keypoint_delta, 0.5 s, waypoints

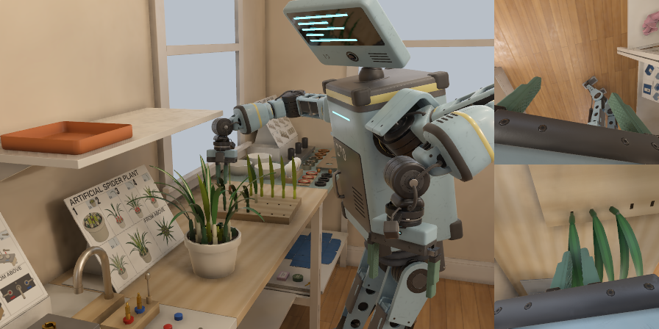R -106 526 1852, -3 99 -14, 98 0 -18, 16. L 292 459 886, 1 100 -2, -71 2 71, 110. Base. Camera 686, 0 24 97, 100 2 0

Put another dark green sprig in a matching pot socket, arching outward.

R563382498526499485510499518 L500500500 B500500500
